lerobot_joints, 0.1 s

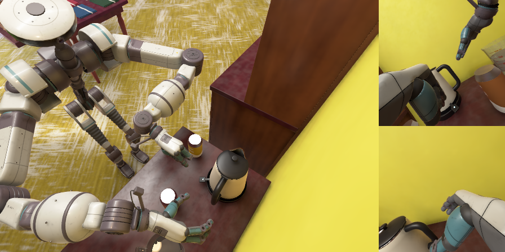R joints 103 43 -70 83 -101 35 -113, 955 -107 1106, 15 81 -56, 98 -18 0, 95, tips 22 0 154, 30 115 154, 5 116 154. L joints 108 34 -89 118 9 -91 90, 790 23 1040, 56 9 -83, -82 -9 -56, 0, tips 29 -54 100, 26 -59 153, 8 -54 93. Torso joints 435. Camera 1054 -207 1804, -40 42 -81, 77 64 -5
{"right_j1.pos": 103.2, "right_j2.pos": 43.2, "right_j3.pos": -70.2, "right_j4.pos": 83.0, "right_j5.pos": -101.3, "right_j6.pos": 35.1, "right_j7.pos": -112.5, "right_grip.pos": 80, "right_thumb_x.pos": 21.8, "right_thumb_y.pos": 0.4, "right_thumb_z.pos": 153.6, "right_index_x.pos": 29.9, "right_index_y.pos": 115.4, "right_index_z.pos": 154.3, "right_middle_x.pos": 5.4, "right_middle_y.pos": 115.6, "right_middle_z.pos": 154.5, "left_j1.pos": 107.9, "left_j2.pos": 34.0, "left_j3.pos": -89.2, "left_j4.pos": 117.5, "left_j5.pos": 9.5, "left_j6.pos": -90.8, "left_j7.pos": 89.6, "left_grip.pos": 0, "left_thumb_x.pos": 29.3, "left_thumb_y.pos": -53.7, "left_thumb_z.pos": 100.1, "left_index_x.pos": 26.2, "left_index_y.pos": -59.2, "left_index_z.pos": 153.4, "left_middle_x.pos": 8.3, "left_middle_y.pos": -54.5, "left_middle_z.pos": 93.0, "t1.pos": 434.9}

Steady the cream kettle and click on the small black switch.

{"done": true}
